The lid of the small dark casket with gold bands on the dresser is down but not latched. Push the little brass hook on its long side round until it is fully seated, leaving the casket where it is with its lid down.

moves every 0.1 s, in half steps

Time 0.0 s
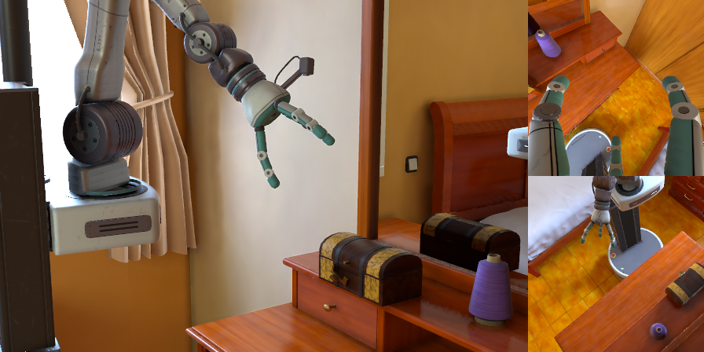C511 R521540516565570470446514417119t500431623i559534623m441534623e444465552

R501500498
Rt500506503i497498501m503498501
Rt500531508i486492506m514492506
Rt500558506i469482509m531482509
Rt500578491i460477506m540477506
Rt500568480i463478502m537478502
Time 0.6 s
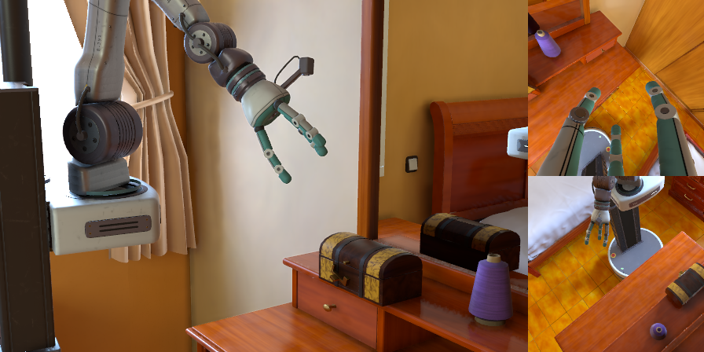C511 R521540516565570470446514417054t500483631i537521631m463521631e444465552

Rt500542481i476486499m524486499
Ri494497500m506497500
Rt500506496i497498499m503498499
Rt500495504i496498493m504497493
Rt500485509i494496479m506496479
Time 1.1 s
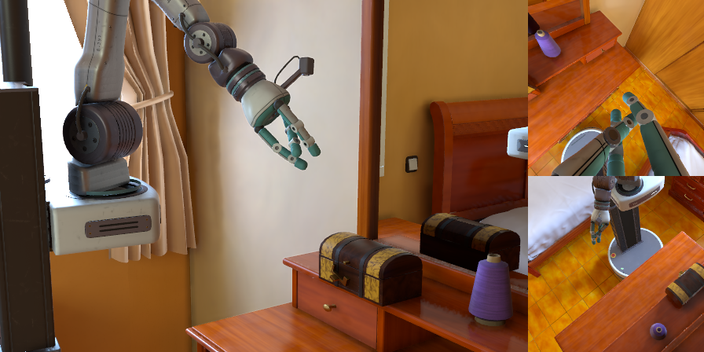C511 R521540516565570470446514417023t500524613i514508630m486508630e444465552

Rt500480509i498499465m502499465
Rt500483507i503502469m497502469
Rt500486506i505503477m495503477
Rt500489506i501500489m499500489
Rt500493502i503501497m497502497
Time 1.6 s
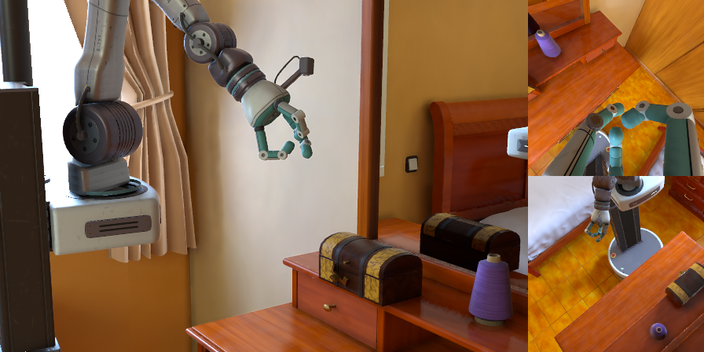C511 R521540516565570470446514417009t500504622i513507593m488507593e444465552

Ri501501498m499501498
R506506507497496501500t500496501
R510514516494488504500
R519526531489476508500
R526536548484464510500
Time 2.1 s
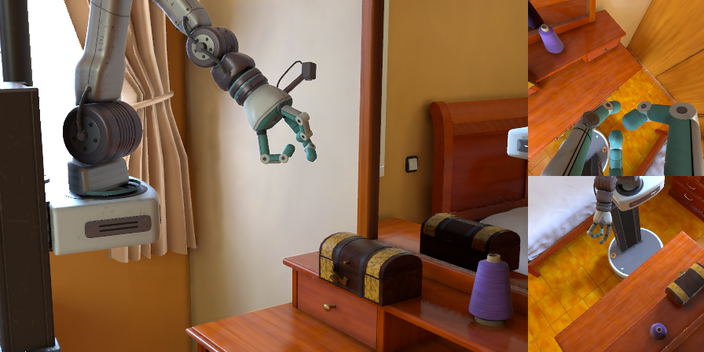C511 R522542518565570471451511414007t500500623i514508591m486508591e446465551

R533548565479454512500
R536558577474444512500
R535564585472440513500
R530566590470438512500
R526566590471438510500
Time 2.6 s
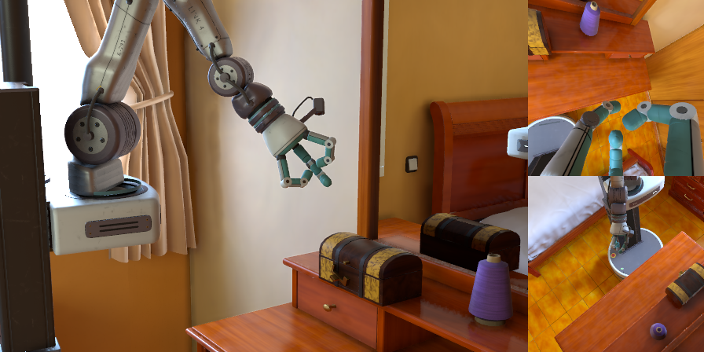C511 R530557537567573487497485401007t500500623i514508591m486508591e460469551

R521566590470438508500
R517566590470438508500
R513566588469438505500
R509566588470438503500
R505568587470440503500
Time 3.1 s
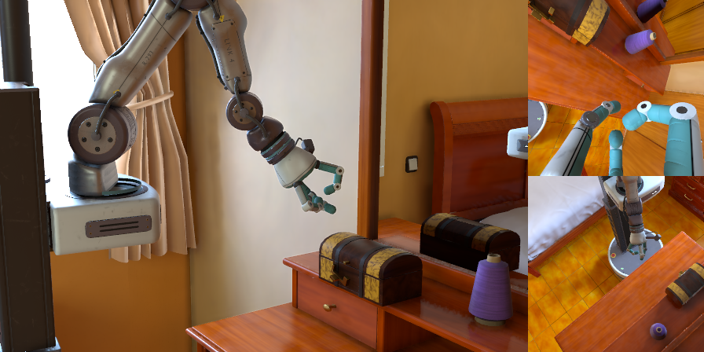C511 R534574559566575502547461421007t500500623i514508591m486508591e477477557

R502568585470440503500
R498566583471442501500
R495566580471442500500
R492566578471442500500
R488568576472442498500
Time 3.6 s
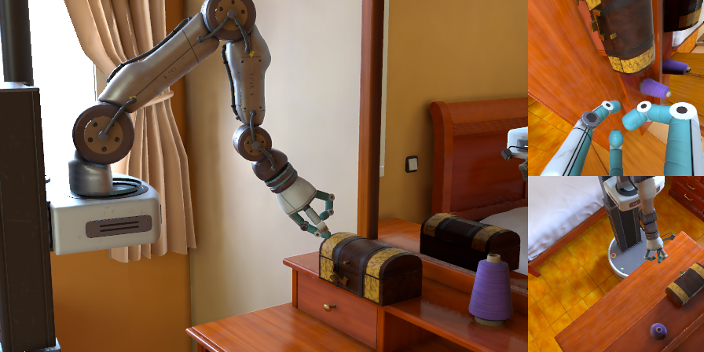C511 R534591579561578514577446467007t500500623i514508591m486508591e490490568

R487568574473442496500
R485564568473446496500
R485558559475450497500
R485548550479458497500
R487540541484466497500
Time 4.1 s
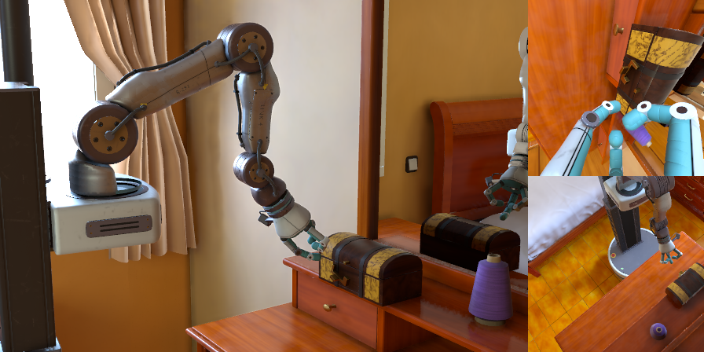C511 R531607595555581522580441516007t500500623i514508591m486508591e496504580

R491528529488474497500
R493520519493484497500
R496510509496492498500
hold
hold
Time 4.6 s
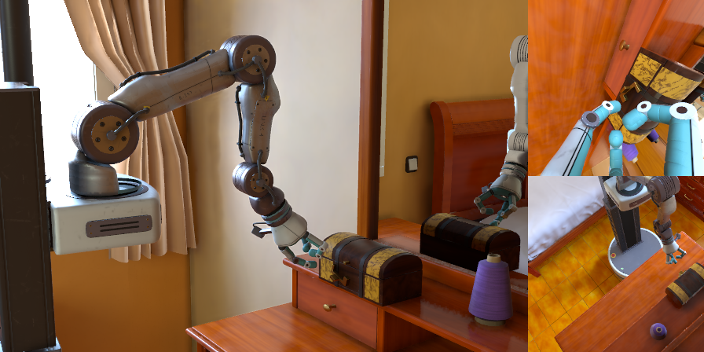C511 R529611600553581525575441530007t500500623i514508591m486508591e496508584

R498498499500500500500
hold
R499498497
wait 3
R502508501501500498500
R505520503
R510534507502500496500
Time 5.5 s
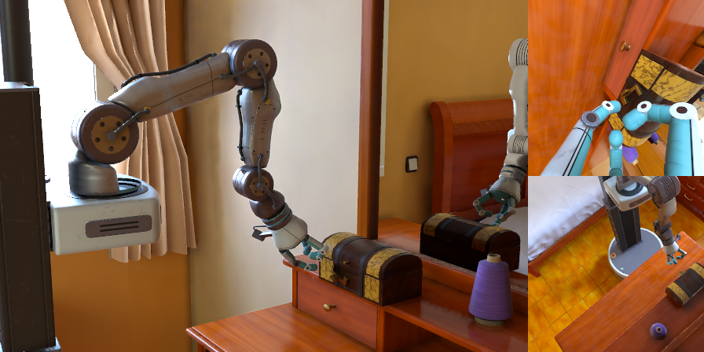C511 R530614600554581525575441530007t500500623i514508591m486508591e497510585

R515542511504500495500
R520544514504500495500
R522540515504500495500
R525532516502498496500
R525522516
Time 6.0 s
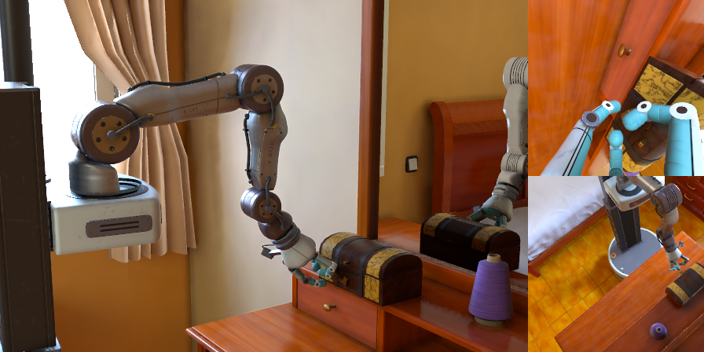C511 R536624605556578527572438529007t500500623i514508591m486508591e500522587

R524512516
R521504512
R517494506
R512488499
R506484496503502499500
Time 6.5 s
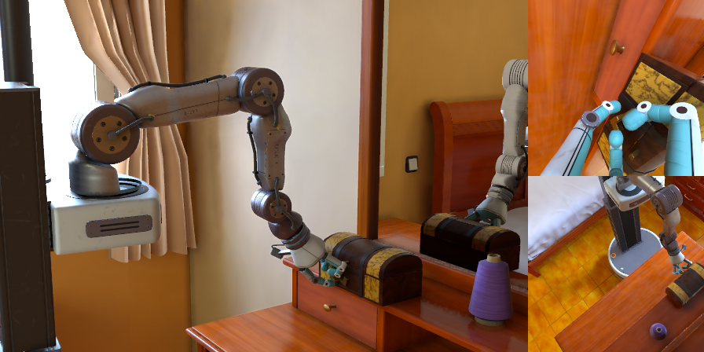C511 R540624607556578527572438529007t500500623i514508591m486508591e500523587

R502480496504504502500
R500478496504504502500
R500476496504504502500
R501476494504506502500
R502476490504506502500t500502500
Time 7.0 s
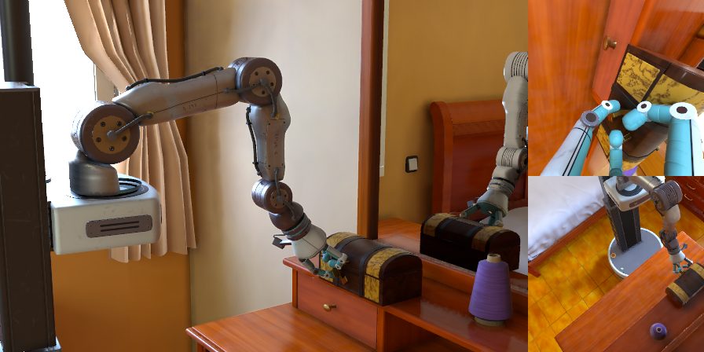C511 R541618607556578527575438524008t500499624i514508591m486508591e499518587

R503478488504508502500
R506480487504508500500
R506484487504506500500t500503499
R506490487502504501500
Rt500502498
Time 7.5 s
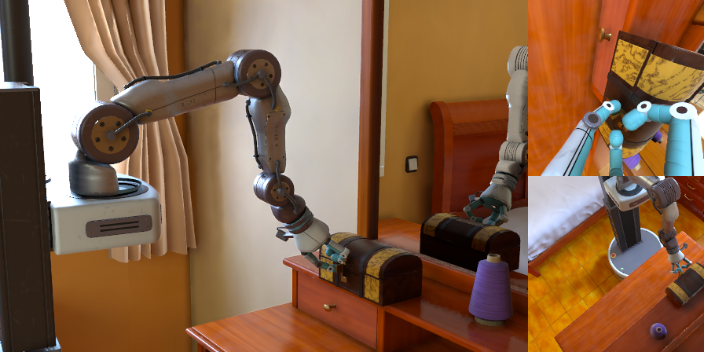C511 R542615604557578526576438519007t500500624i514508591m486508591e499515585

R503498493500502500500
hold
R500498496t500502499
Rt500502499
R500498496
R501498494
hold
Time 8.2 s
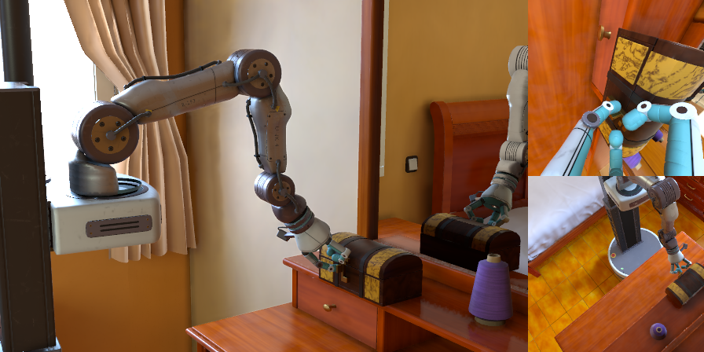C511 R542615604557578525576438518007t500500623i514508591m486508591e499514584

hold
hold
R493496497
R483494494
R469486490500498500500
R459478487499498502500t500499500
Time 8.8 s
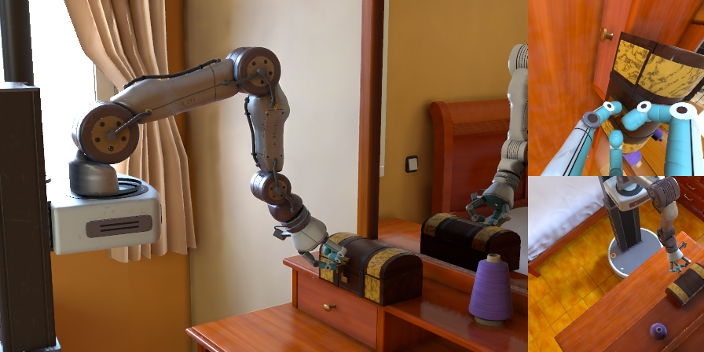C511 R539614603557578526576438519008t500502622i514508591m486508591e498513584

R452464479498500504500t500499501
R449450471498502504500
R452444466498502504500t500499501
R459444465497504505500
R471452468
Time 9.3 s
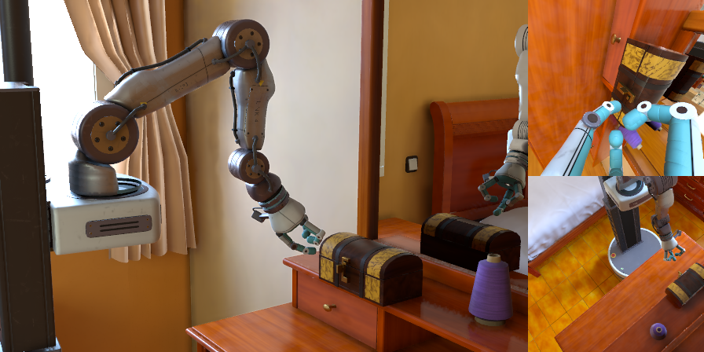C511 R528602597555580524578440519007t500500623i514508591m486508591e493500581

R479462474498504504500
R490478484
hold
hold
R501500498
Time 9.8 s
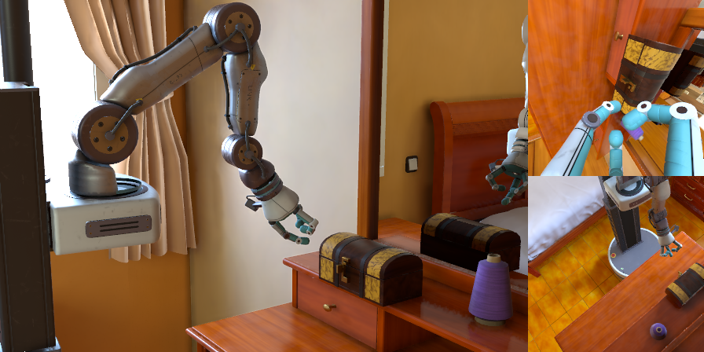C511 R525597594554581523579442518007t500500623i514508591m486508591e490494579

hold
hold
hold
hold
hold
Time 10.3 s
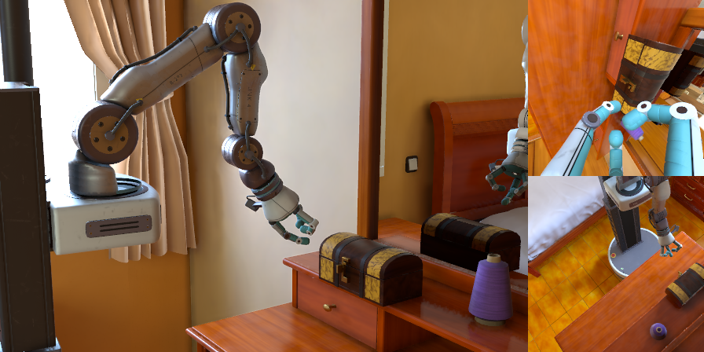C511 R525597594554581523579442518007t500500623i514508591m486508591e490494579

done
